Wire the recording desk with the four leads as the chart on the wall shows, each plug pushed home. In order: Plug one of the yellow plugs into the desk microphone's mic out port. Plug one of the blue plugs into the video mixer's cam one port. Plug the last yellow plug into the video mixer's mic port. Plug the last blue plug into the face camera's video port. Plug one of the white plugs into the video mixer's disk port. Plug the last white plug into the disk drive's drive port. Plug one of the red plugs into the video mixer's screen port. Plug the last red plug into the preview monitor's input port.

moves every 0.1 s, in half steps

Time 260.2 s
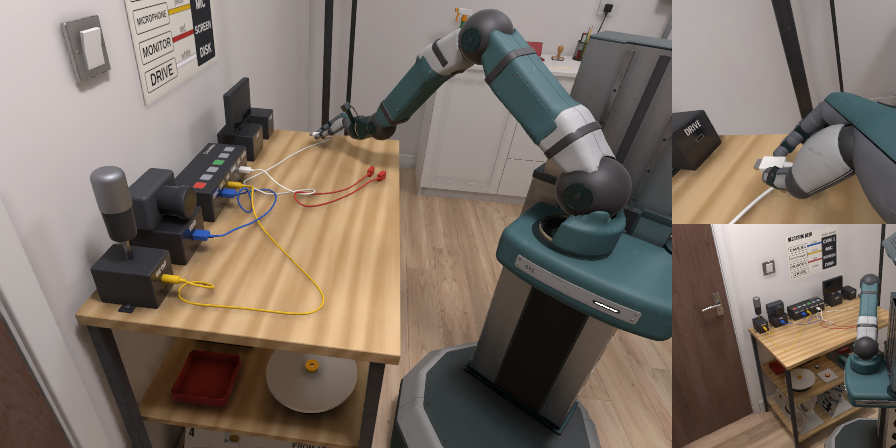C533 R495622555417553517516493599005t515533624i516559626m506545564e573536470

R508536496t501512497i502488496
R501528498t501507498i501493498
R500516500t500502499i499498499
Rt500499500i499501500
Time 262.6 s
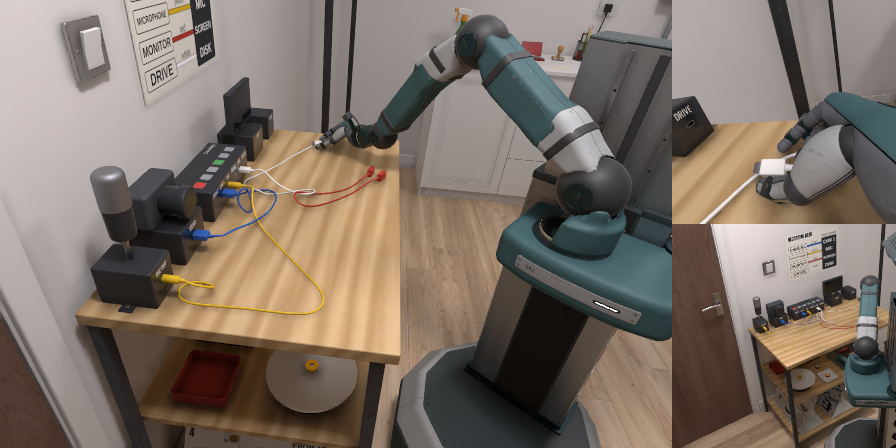C533 R496628554417553517516493599021t516521625i515571625m506543574e572538472

R511488498
R523472491t495501499
R537470470t499502500
R545480451t503502500
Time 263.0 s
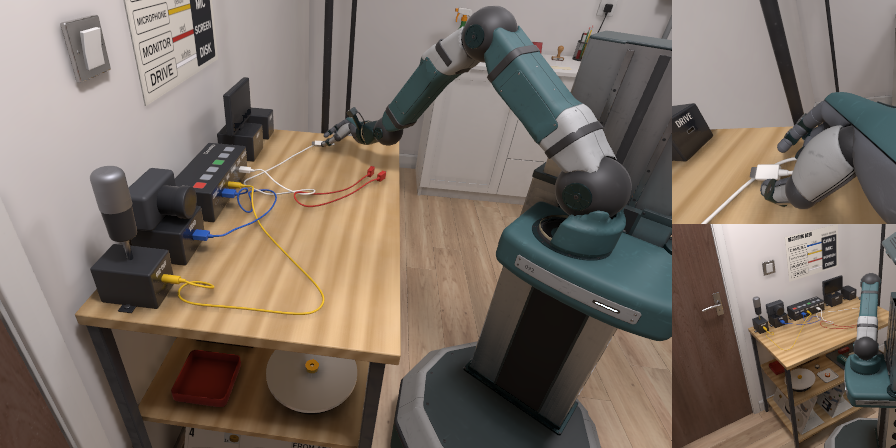C533 R500624552417553518516493598021t511522624i515571625m506543574e575533469

R539490452500500500500
R529496464
R513500480
Rt501500500
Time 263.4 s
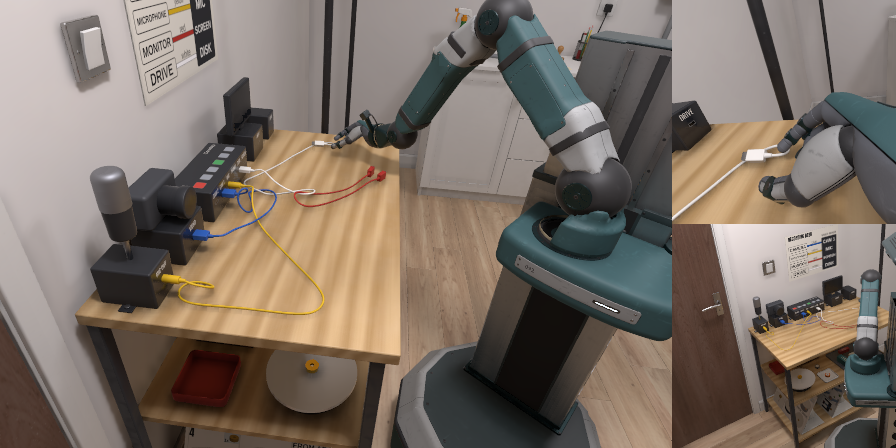C533 R507622544417553518517493598019t514523624i515571625m506543574e578527465

R498500499
hold
R499500502
R488498514502498497500
R478498526504496493500
